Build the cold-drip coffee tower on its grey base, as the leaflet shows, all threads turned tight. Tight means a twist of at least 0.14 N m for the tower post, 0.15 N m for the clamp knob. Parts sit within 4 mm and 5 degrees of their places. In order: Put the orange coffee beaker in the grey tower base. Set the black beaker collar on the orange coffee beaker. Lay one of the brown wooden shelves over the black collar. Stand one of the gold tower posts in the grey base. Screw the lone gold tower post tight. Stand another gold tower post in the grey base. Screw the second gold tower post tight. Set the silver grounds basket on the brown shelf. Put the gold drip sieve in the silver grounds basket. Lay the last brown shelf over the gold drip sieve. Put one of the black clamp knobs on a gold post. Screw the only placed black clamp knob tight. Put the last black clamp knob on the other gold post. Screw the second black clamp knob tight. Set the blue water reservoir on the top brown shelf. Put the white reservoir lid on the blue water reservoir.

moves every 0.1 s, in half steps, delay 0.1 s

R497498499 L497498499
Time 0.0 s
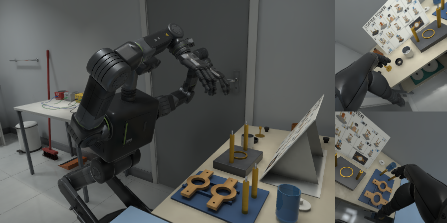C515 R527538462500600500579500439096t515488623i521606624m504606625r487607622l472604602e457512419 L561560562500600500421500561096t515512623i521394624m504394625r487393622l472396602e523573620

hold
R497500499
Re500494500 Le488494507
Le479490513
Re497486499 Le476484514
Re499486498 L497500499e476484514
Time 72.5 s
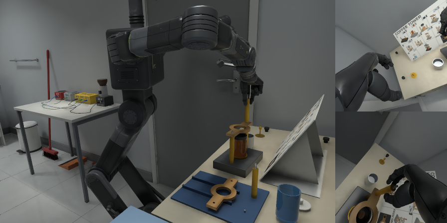C515 R582559495500600500560500580024t515527624i524566626m506566625r490540566l478539559e522488417 L594520569500600500414500550071t515496624i524411626m506410626r490460566l478461559e523465641

Rt500505500i500494500m500495500
Rt500504500i500494500m500495500
R497498499500502500500t500499500i500499500m500495500
R497498499500506500500t500501499i499497499m500500499
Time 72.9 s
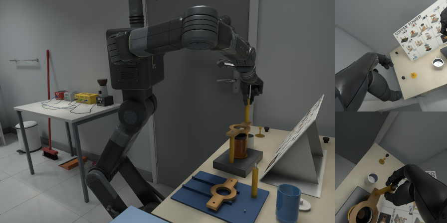C515 R582559495500600500560500580013t515532625i524560626m506560625r490540566l478539559e522488417 L594520569500600500414500550071t515496624i524411626m506410626r490460566l478461559e523465641

R496498498500524500500t500507498i499496498m500498498r500500499l501500499
R496498498500544500500t501511497i499494498m500497498r500500497l501500497
R495498499500564500500e503492505
R497498499500574500500m500496499r500500497l501500497e508518505
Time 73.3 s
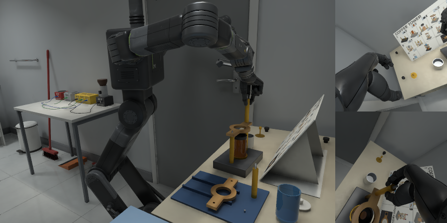C515 R582559495500600500571500571011t514533624i524559626m506560625r490540565l479539558e522485417 L594520569500600500414500550071t515496624i524411626m506410626r490460566l478461559e523465641

R499496498502582499500m500495498r500500497
R499496498499594498500t503510497i498493498m500494498r500500497l500500498
R499496498499604498500t503511497r500500497l500500498
R497496499499610498500t502512496i498492497r500500497l500500498e547510567
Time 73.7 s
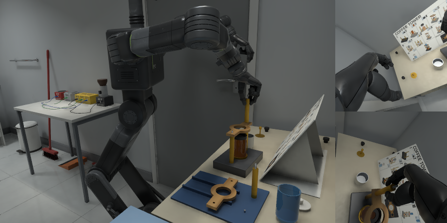C515 R582559495499600500597501526011t515534624i524559626m507559625r490540561l479540555e524488420 L594520569500600500414500550071t515496624i524411626m506410626r490460566l478461559e523465641

R499496498502612499500r500501497l500501498
R499496498500612500500l500501498e548510588
R499498498500612500500
R496496498498610501500r500501499l500501499e539520589
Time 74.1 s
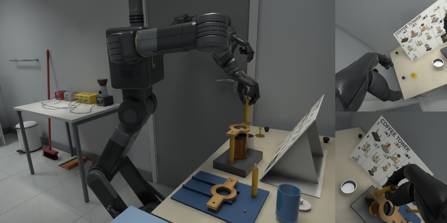C515 R582559495500600501590500456010t515533624i524558625m507559625r490540558l479540552e533491433 L595520569500600500414500550071t515496624i524411626m506410626r490460566l478461559e523464641

R496496498500612500500e532520588
R496496498500612500500e525500588 Le500500500
R496496498500612500500r499501499e519490586
R498496497500612500500e514518571
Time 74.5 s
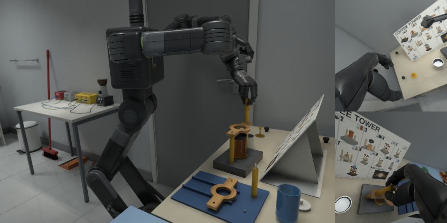C515 R582559495500600500538500407010t515533624i524558625m507559625r491541557l478541551e539494449 L595520569500600500414500550071t515496624i524411626m506410626r490460566l478461559e523464641

R496496498500598500500
R496496498500562500500
hold
R496496498500504500500
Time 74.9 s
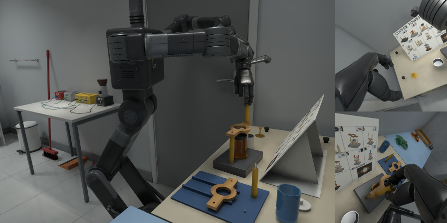C515 R582559495500600500476500403010t515533624i524558625m507559625r490542556l478541551e541498460 L595520569500600500414500550071t515496624i524411626m506410626r490460566l478461559e523464641

hold
Rt503512497i499494499m499496498r500501500
R498496497500498500500t501505499i499497499m500498499
R498496497500496500500t499500500i500500499m500501500r500499500
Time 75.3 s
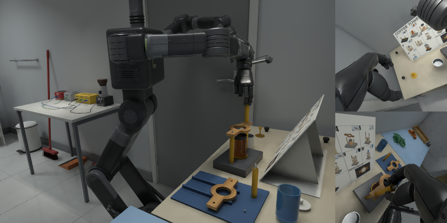C515 R582559495500600500474500403011t515533624i524558626m506558625r490542556l478541551e541498460 L594520569500600500414500550071t515496624i524411626m506410626r490460566l478461559e523464641

R496498498500486500500t500499499i500501499r500499500
R496498498500472500500t500499500i500502500m500502500
R497498499500444500500t500499499i500503500m500503500e496496474
R499498498500414500500t500497500i500504500m500504500
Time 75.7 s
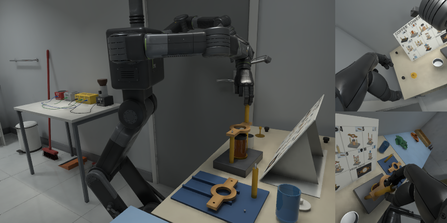C515 R582559495500600500482500402014t515531624i524560625m506560625r490541556l478541551e540497459 L594520569500600500414500550071t515496624i524411626m506410626r490460566l478461559e523465641

R499498498502394499500t500496500i500505500m500505500r500499504l500499501
R498498497500388500500t500498500l500498505
R496498498500388500500r500501505l500499504
R497498499500388500500r500500505e471472420
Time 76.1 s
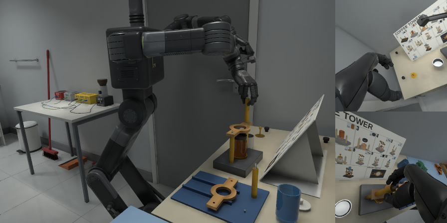C515 R582559495500600500543500410023t515527624i524565625m506565625r490540559l478540553e538494448 L594520569500600500414500550071t515496624i524411626m506410626r490460566l478461559e523464641

R497498499500388500500r500499504l501500502
R497498499500388500500r500499503e459480415
R497496499502388499500r500500502l500500502
R496498498503388501500l500500502e451488422
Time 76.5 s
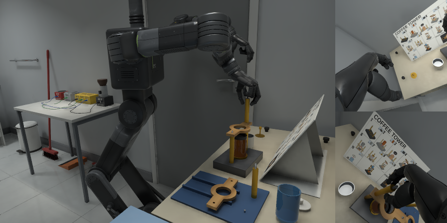C515 R582559495500600499593500463023t515527624i524566625m506566625r490540565l479540557e532490432 L594520569500600500414500550071t515496624i524411626m506410626r490460566l478461559e523465641

R498498497503394501500
R498498497500400500500
R499496498502408499500l500499501
R499498498503420501500e485490483
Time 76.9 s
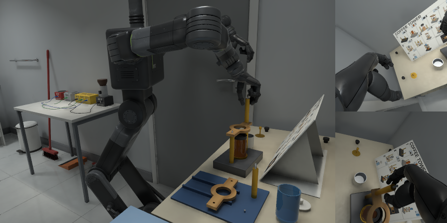C515 R581559495500600499595501533023t515527624i524566625m506566625r490540566l478540559e524488419 L594520569500600500414500550071t515496624i524411626m506410626r490460566l478461559e523465641

R501496497503428501500
R502496499502430499500
R499500498502430499500l501500500e498562489
R499498498502428499500e500598493
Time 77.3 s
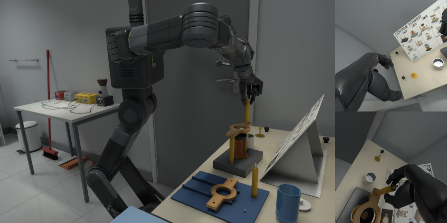C515 R581559495500600499567501574023t515527624i524566625m506566625r490540566l478539560e522487417 L594520569500600500414500550071t515496624i524411626m506410626r490460566l478461559e523464641

R498498497500430500500e505604504
R496496498502450499500
hold
R497498499500494500500
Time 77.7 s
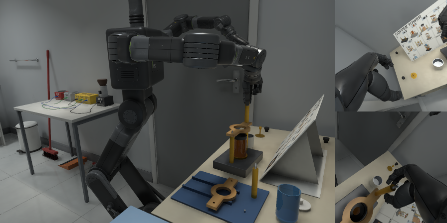C515 R582559495500600500530500595023t515527624i524566625m506566625r490540566l479539559e523503417 L594520569500600500414500550071t515496624i524411626m506410626r490460566l478461559e523464641

hold
hold
hold
R498500497t500503500i500496500m500496500
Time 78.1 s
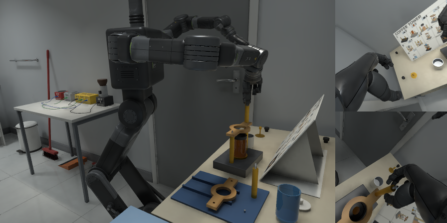C515 R582559495500600500528500596023t515527624i524566625m506566625r490540566l479539559e523504417 L594520569500600500414500550071t515496624i524411626m506410626r490460566l478461559e523465641

hold
R498500497500502500500t500503500i500495500m500495500
R497498499t500503500i500495500m500495500
Ri500495500m500495500
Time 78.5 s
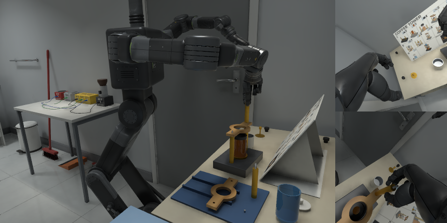C515 R582559495500600500528500596016t515531624i524561625m506561625r490540566l479539559e523504417 L594520569500600500414500550071t515496624i524411626m506410626r490460566l478461559e523464641

R497498499500506500500t500503501i499495500m500501500
R496498498500524500500t500501500i499499500m500499499
R498498497500546500500t501506498i499498499m500496498r500500499l500500499
R498498497499564498500t501508497i499497498m500494498r500500497l500500497
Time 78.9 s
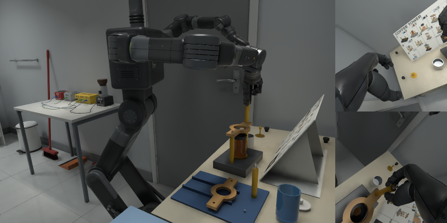C515 R582559495500600500537500593013t515532625i524558626m507560625r490540566l479539559e522503416 L594520569500600500414500550071t515496624i524411626m506410626r490460566l478461559e523464641

R498498497499572498500i499496498l501500497e490474487
R498496497500578500500t501508498i499494498m499494498r500500497
R498496497502584499500t501509498m499493498r500500497l501501497
R499496498502588499500t501510497i499493498m499492497
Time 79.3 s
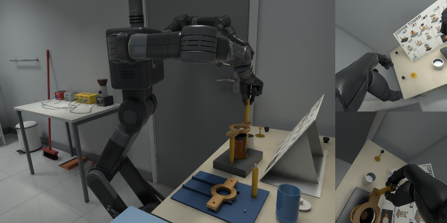C515 R582559495500600500575501566011t515533624i524559625m506559625r490540562l479539556e521499414 L594520569500600500414500550071t515496624i524411626m506410626r490460566l478461559e523465641

R497498499500596500500i498492498r500500497l500500498
R499498498500604500500r500500497l500500498
R499496498499608498500t500510497l500500498e546508561
R499496498499612498500r500501498l500501498
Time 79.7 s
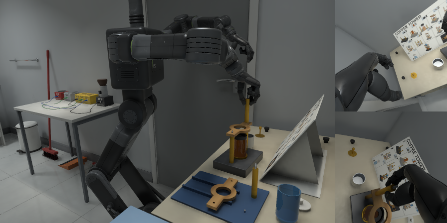C515 R582560495500600500600500508010t515533624i524558626m506558625r490540559l479540553e525500419 L594520569500600500414500550071t515496624i524411626m506410626r490460566l478461559e523465641

R498496497500612500500
R496498498500612500500i499494498m500495498r500501499l500501499e546514589
R496498498500610500500t501510497i499495498r499501499l500501499e543500595
R496498498498610501500t500508498i499496499m500496499e539466596
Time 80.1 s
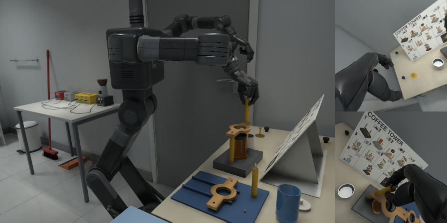C515 R582560495500600501585500447010t515533624i524557626m506558625r490541557l479541551e533503434 L594520569500600500414500550071t515496624i524411626m506410626r490460566l478461559e523465641

R496498498498610501500t501509497i499496498m500496498r500501499e532440597
R496496498498612501500t501510497i499495498m500495498r500502499e525436597 Le500500500
R496496498500612500500t501512497i499494498
R496496498500610500500m500494498
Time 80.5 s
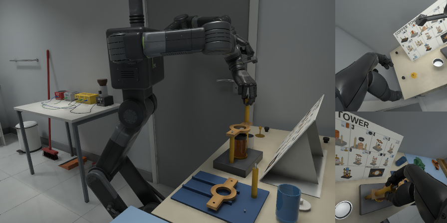C515 R582560495500600500519500402010t515533624i524558625m506558625r490543556l478541551e539494452 L595520569500600500414500550071t515496624i524411626m506410626r490460566l478461559e523464641

R496496498500582500500m500494497
hold
Rt501511496
Rt501508497i499496498m500496498
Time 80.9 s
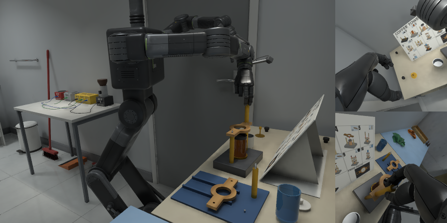C515 R582559495500600500473500404010t514533624i524557626m506558625r490543556l478541551e541498460 L595520569500600500414500550071t515496624i524411626m506410626r490460566l478461559e523464641

R496496498500500500500
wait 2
R496496498500498500500t500506499i499498500m500498499
R496496498502494499500t500501500i500499500m500499500
R496498498502482499500t500499500i500501500m500501500
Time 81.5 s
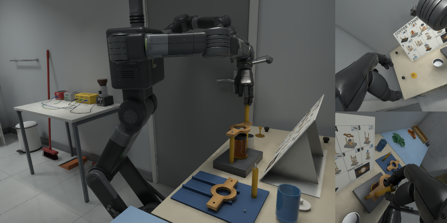C515 R582559495499600500474500403012t515532624i524558625m507558625r490543556l478541551e541498461 L594520569500600500414500550071t515496624i524411626m506410626r490460566l478461559e523464641

R497498499500466500500t500499500m500502500
R497498499500434500500t500498500i500502500m500502500e496494470
R499498498499408498500t500498500i500503500m500503500
R496498498500390500500t500496500i500504500m500504500
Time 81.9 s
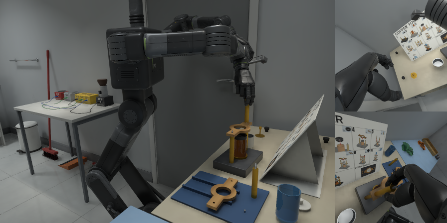C515 R582559495500600500503500400016t515529624i524560625m507561626r490543556l478541551e540496457 L594520569500600500414500550071t515496624i524411626m506410626r490460566l478461559e523464641

R496498498500388500500t500498500i500505500m500505500r500499502l500499501
R497498499500388500500i500504500r500497503l500499503
R497498499500388500500t500501500r500497504l501498506e469474416
R497496499500388500500i499501500r500499506
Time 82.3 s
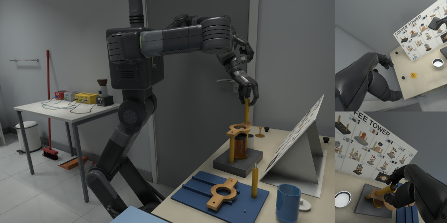C515 R582560495500600500570500428023t515527624i524565625m507566626r490541558l478540553e537492444 L594520569500600500414500550071t515496624i524411626m506410626r490460566l478461559e523464641

R496498498500386500500l500500503e456480410
R498498497502388499500r500499503l500500503
R498498497502388499500r500500502l500500502e449486423
R498500497503394501500r500500502
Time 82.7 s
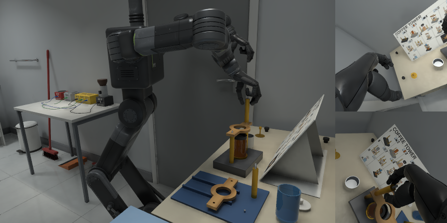C515 R582559495500600499600500495023t515528624i523566625m507566626r490540564l478539558e529489427 L594520569500600500414500550071t515496624i524411626m506410626r490460566l478461559e523464641

R497498499501400502500l500500501
R499492498503412501500r500500501e476484472
R501496497502422499500e485486483
R502498496502430499500
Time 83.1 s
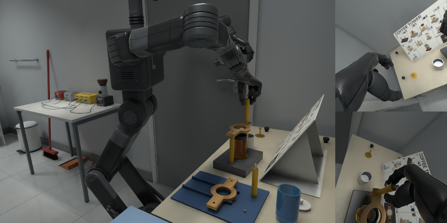C515 R581559495500600499583501555023t515528624i523566625m507566626r490540566l478539559e523487418 L594520569500600500414500550071t515496624i524411626m506410626r490460566l478461559e523465641

R502500499502442499500
R500496500502464499500
hold
R496498498
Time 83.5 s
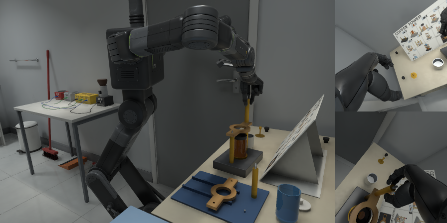C515 R582559495500600500561500579023t515528624i523566625m507566626r490540566l478539559e522488417 L595520569500600500414500550071t515496624i524411626m506410626r490460566l478461559e523464641

hold
hold
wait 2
R496500498
hold
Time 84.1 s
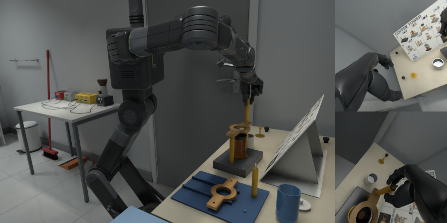C515 R582559495500600500561500579023t515528624i523566625m507566626r490540566l478539559e522488416 L595520569500600500414500550071t515496624i524411626m506410626r490460566l478461559e523464641

hold
hold
R499498498t500504500i500495500m500495500
Rt500505500m500494500
Rt500505500i500495500m500494500
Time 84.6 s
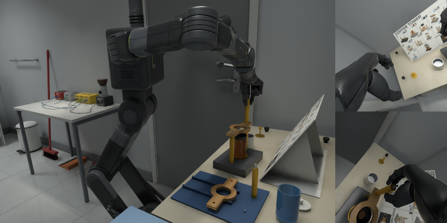C515 R582560495500600500561500579018t515530624i523563626m507563626r490540566l478539559e522488416 L594520569500600500414500550071t515496624i524411626m506410626r490460566l478461559e523464641

R497498499500502500500t500504500i500495500m500494500
Rt501500500i500499500m500499500
R496498498500506500500t501505498i500498499m499497498
R496498498500522500500t501510497i499496498m499495497r500500497l501500497
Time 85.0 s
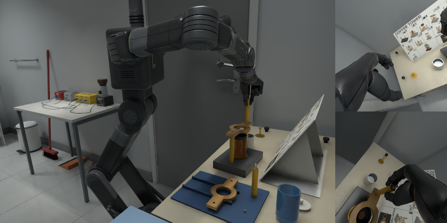C515 R582560495500600500562500579013t515532625i524560626m507560626r490540566l478539559e522488416 L594520569500600500414500550071t515496624i524411626m506410626r490460566l478461559e523464641

R496498498500544500500t501513496i499494498m499494497
R496498500500564500500i499493498r500500497e506506506
R497498499500576500500m500494498r500500497l501501498e508542502
R499496498502588499500t502511497l501501498
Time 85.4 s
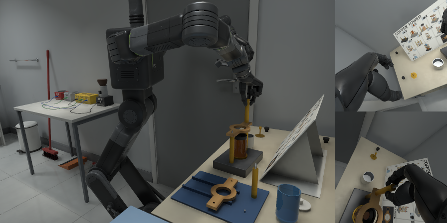C515 R581560495500600499582501557010t514534624i524560625m506559625r490540562l479539556e522486417 L594520569500600500414500550071t515496624i524411626m506410626r490460566l478461559e523464641

R499496498502598499500t503511497r500500497l500500498
R497496499500606500500r500500497l500500498e542514554
R498496501500610500500e549508574
R500496500499610498500r500501498l500501498
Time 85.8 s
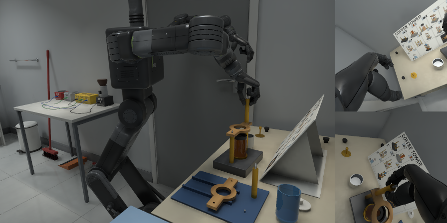C515 R581560495499600500600501496010t515534624i524560626m506558625r490540559l479540554e526493422 L594520569500600500414500550071t515496624i524411626m506410626r490460566l478461559e523464641

R499498498499608498500e547508586
R499496498500608500500e543502591
R499496498500608500500t502513496m500496498r499501499l500501499
R499498498501610502500e531512587
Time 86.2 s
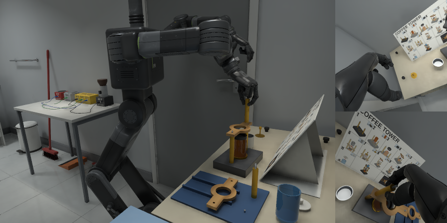C515 R582560495501600500573500432010t514533624i524559625m506558625r490541557l479541552e535494437 L594520569500600500414500550071t515496624i524411626m506410626r490460566l478461559e523464641

R498498497499608503500e525492585
R498496497499610503500t503512496r500502499e520484584
R498496497500610500500
R498498497500592500500
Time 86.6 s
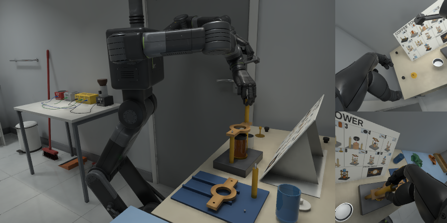C515 R582560495500600500512500401010t514533624i524559625m506558625r490542556l478542551e540494453 L594520569500600500414500550071t515496624i524411626m506410626r490460566l478461559e523464641

R498496497500556500500
hold
Rt504513496
hold
